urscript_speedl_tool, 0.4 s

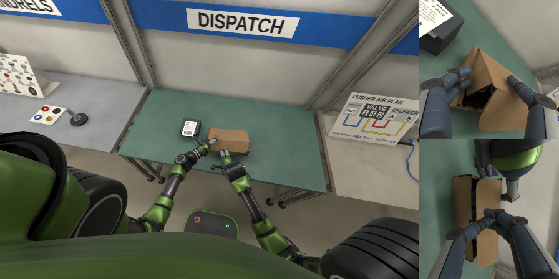R 69 771 373, -17 42 89, -8 -91 42, 0, tips 0 0 141, 12 -1 144, -12 0 144. L 5 800 469, 37 46 81, 79 -62 -1, 61, tips 0 40 146, 12 -39 146, -12 -39 147. Base. Camera 1779, 0 86 50, 100 0 0

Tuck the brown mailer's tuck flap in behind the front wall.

speedl(in_tool([-0.008, -0.029, 0.064, 0.00, 0.00, 0.00]), a=5) # right
rq_move(255) # right
set_thumb([0.000, 0.000, 0.000]) # right
set_index([0.000, 0.000, 0.000]) # right
set_middle([0.000, 0.000, 0.000]) # right
speedl(in_tool([-0.011, -0.014, 0.008, -0.09, 0.11, -0.12]), a=5) # left
rq_move(118) # left
set_thumb([0.000, 0.003, 0.000]) # left
set_index([0.000, -0.003, 0.000]) # left
set_middle([0.000, -0.003, 0.000]) # left
set_base([0.000, 0.000, 0.000])
